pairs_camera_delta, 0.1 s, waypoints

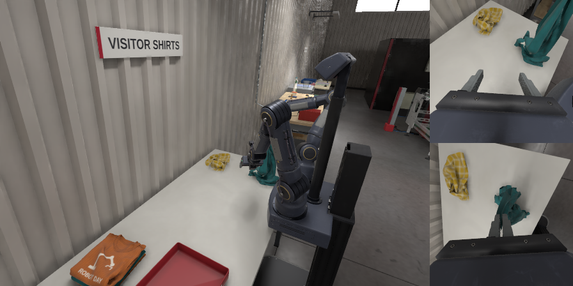R 380 -42 1598, -23 82 52, 96 27 -1, 5. L 196 134 1351, -8 37 93, 100 1 8, 80. Base. Camera 889, 4 -92 -39

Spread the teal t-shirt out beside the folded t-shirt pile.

R: position x=-28 y=-49 z=-42 rotation rx=+4.1 ry=-10.6 rz=-2.7 grip=+1 | L: position x=+0 y=+0 z=+0 rotation rx=-0.4 ry=+0.1 rz=-0.3 | base forward=+0 left=+0 turn_left=+0.0
